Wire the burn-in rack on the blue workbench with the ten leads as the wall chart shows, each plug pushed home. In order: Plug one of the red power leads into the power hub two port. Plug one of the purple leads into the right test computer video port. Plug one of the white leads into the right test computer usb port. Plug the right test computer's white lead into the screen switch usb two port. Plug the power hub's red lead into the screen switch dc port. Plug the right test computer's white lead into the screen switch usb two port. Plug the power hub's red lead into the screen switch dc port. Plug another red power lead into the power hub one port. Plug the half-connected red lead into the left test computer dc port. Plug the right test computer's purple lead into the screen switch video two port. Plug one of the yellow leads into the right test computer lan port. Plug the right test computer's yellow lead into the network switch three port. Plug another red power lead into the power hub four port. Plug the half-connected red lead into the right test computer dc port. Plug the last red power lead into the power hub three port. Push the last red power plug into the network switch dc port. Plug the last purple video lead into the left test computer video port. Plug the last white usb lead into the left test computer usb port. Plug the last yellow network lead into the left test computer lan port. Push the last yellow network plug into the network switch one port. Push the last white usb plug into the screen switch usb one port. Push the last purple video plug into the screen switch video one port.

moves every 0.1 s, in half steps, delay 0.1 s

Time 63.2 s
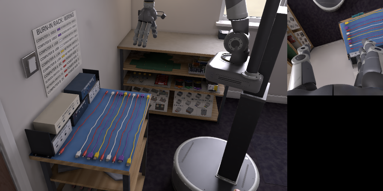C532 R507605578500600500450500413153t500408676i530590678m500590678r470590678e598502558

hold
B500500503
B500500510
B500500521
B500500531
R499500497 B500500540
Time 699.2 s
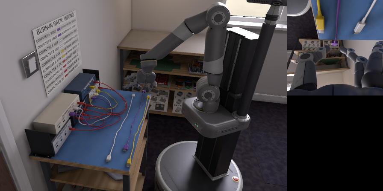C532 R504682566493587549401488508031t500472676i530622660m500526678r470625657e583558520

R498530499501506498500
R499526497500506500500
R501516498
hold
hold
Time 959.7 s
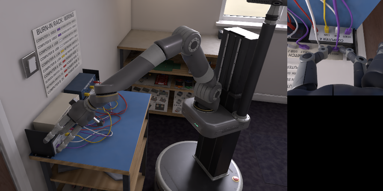C532 R418662443429570510487502401021t500479674i530626656m500523678r470621661e545576484

R506492500
R517478499
R535464495
R553456492t500499501r500502498
R563454489501502492500t500499501i500499501r500503498
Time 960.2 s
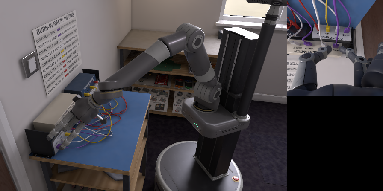C532 R426655442429570510488501401023t500477674i530626656m500523678r470621660e552572486

R569460489497504478500t500498501r500503497
R563474489494504466500
R549486493492504461500
R534498492493504464500t500499501
R523500495495502471500
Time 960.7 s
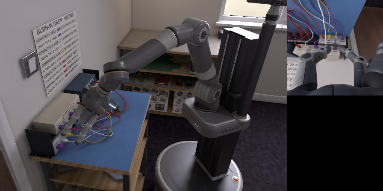C532 R442650439452588508485500401025t500475676i530625657m500523678r470624657e554569492

R514500496496502480500
R504500499
hold
hold
hold
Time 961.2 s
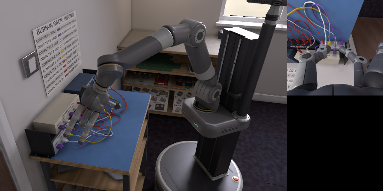C532 R443650439458591507484500401025t500475676i530625657m500523678r470624657e551570491

R521494507498500493500t500492500m500508500
R548486514496500486500t500483500m500516500
R569478521496500480500t500484500m500516500
R584476526497500472500
R590474528496500469500
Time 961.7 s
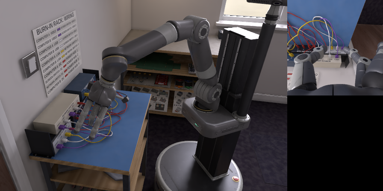C532 R458646443472596504484500401056t500460676i530625657m500539678r470624657e557566497

R594472529496500469500
R590474528497500470500
R583478523497500472500t500499500
R563482519497502476500
R544488514499502483500
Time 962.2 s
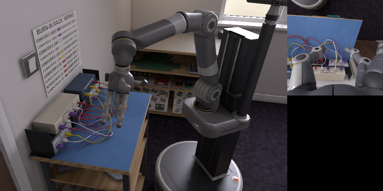C532 R481639450495600500484499401060t500458676i530625657m500541678r470624657e566562505

R522496505
R506498502499500496500
R500500500
R499502502501500498500
R500500500
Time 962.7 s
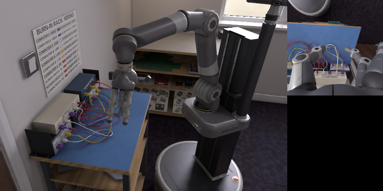C532 R484639451500600500484500401060t500458676i530625657m500541678r470624657e567562505

hold
hold
hold
hold
hold
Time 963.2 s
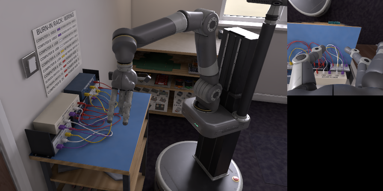C532 R484638450500600500484500401060t500458676i530625657m500541678r470624657e566562505

hold
hold
hold
hold
hold
